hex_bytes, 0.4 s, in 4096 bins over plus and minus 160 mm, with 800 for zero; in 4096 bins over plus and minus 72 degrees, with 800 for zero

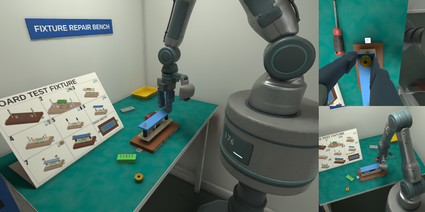R 41 374 751, 0 100 0, 62 0 -79, 39. Base. Camera 483, 0 43 90, 100 0 0

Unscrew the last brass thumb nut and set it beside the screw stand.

7737938048027FFD72926800800800
